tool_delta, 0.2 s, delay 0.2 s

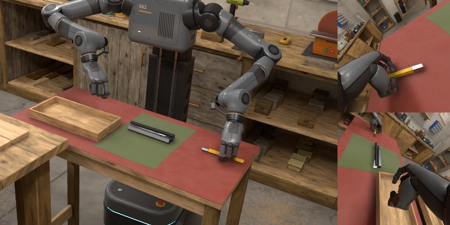R -205 701 1502, 0 100 0, 52 0 -85, 11, tips 17 27 108, 26 65 109, 6 44 74, -13 40 67. L 280 805 1295, -1 100 -1, 16 1 99, 3, tips 17 -31 107, 25 -57 108, 6 -44 69, -13 -40 61. Base. Camera 803, 4 44 90, 100 -10 0

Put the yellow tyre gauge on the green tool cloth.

R500500500500500500501t500499500i500500500m500500500r500500499 L502499485500500500497t501493498i500506497m500500496r500499496 B500500500
